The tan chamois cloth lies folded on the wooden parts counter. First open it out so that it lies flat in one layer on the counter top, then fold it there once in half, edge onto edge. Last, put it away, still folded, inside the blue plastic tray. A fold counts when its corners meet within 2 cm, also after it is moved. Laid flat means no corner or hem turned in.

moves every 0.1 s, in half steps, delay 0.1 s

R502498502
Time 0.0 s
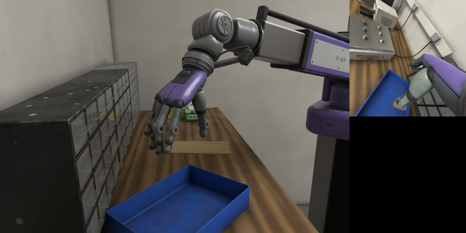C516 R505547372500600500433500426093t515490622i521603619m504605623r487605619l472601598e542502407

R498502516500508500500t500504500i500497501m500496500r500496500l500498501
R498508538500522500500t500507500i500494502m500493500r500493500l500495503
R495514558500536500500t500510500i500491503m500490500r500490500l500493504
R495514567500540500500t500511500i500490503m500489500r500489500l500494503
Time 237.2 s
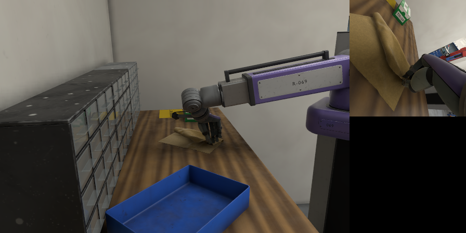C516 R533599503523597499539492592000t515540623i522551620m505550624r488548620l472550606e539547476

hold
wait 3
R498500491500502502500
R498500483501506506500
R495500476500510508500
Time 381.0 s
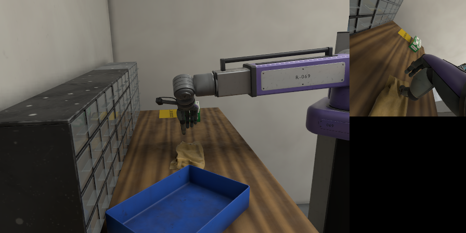C516 R507584500502599513510487599035t515522622i521573623m504572623r487573619l472575608e531537468

R480542553
R490552537
R500554520
R505550507
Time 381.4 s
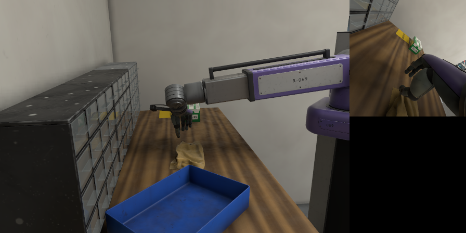C516 R502593513503598518516482597035t515522622i521573623m504572623r487573619l472575608e525545475

R506538499
R504526499
hold
hold
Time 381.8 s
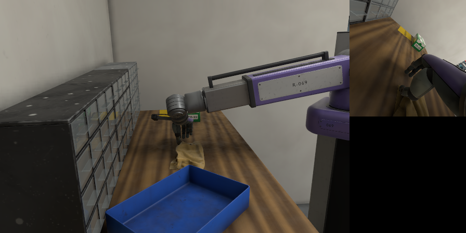C516 R503601514503598518516482597035t515522622i521573623m504572623r487573619l472575608e525552476

R500502500
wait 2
R493502505502502500500
R484502509t500499501
R475502513500504500500
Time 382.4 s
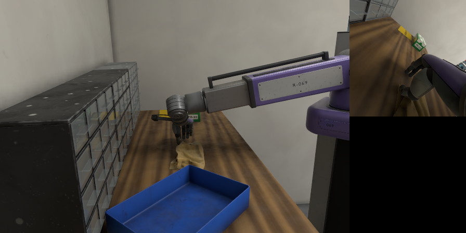C516 R503601514503598518517482597035t515523621i521573623m504572623r487573619l472575608e525552476

R470502516500504500500
R464502516500504500500
R460502516502506500500t502498501
R458502515t502497501
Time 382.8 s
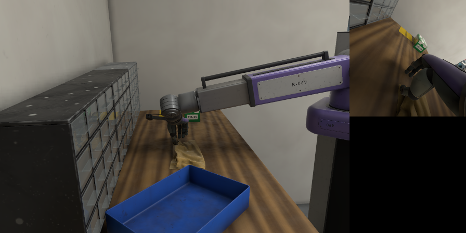C516 R497601517503598518519482596034t514524622i521573623m504572623r487573619l472575608e519552479

R458502513502506500500t503497501
R461502512t503496501
R465502511500504500500
R472502508t503495501
